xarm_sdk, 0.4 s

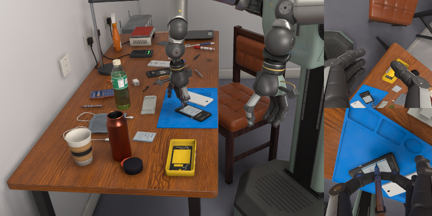R 493 -182 66, -8 0 -100, -2 -100 0, 5, tips 0 -13 129, 23 81 144, 0 10 131, -23 81 144. L 472 291 217, 18 0 -98, 98 -2 18, 52, tips 0 36 145, 23 -34 146, 0 -34 146, -23 -34 146. Base. Camera 1056 971 770, -33 -80 -49, -90 42 -8
right.set_servo_cartesian([492.7, -181.6, 65.8, 179.9, 4.3, -1.2])
right.set_gripper_position(34)
right.move_thumb(0.0, -13.0, 129.0)
right.move_index(23.0, 80.6, 144.5)
right.move_middle(0.0, 9.7, 130.7)
right.move_ring(-23.0, 81.0, 144.3)
left.set_servo_cartesian([472.3, 291.3, 216.6, 169.5, -0.4, 89.2])
left.set_gripper_position(354)
left.move_thumb(0.0, 35.9, 145.2)
left.move_index(23.0, -34.2, 146.4)
left.move_middle(0.0, -34.3, 146.5)
left.move_ring(-23.0, -34.5, 146.2)
base.move(0.0, 0.0, 0.0)

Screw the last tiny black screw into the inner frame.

right.set_servo_cartesian([496.7, -180.8, 65.8, 180.0, 4.4, 52.9])
right.set_gripper_position(0)
right.move_thumb(0.0, 8.2, 112.3)
right.move_index(23.0, 81.5, 143.9)
right.move_middle(0.0, -23.1, 98.3)
right.move_ring(-23.0, 81.5, 143.9)
left.set_servo_cartesian([472.2, 291.3, 216.1, 169.5, -0.4, 89.2])
left.set_gripper_position(353)
left.move_thumb(0.0, 36.0, 145.1)
left.move_index(23.0, -34.3, 146.3)
left.move_middle(0.0, -34.0, 146.6)
left.move_ring(-23.0, -34.3, 146.7)
base.move(0.1, 0.0, 0.0)
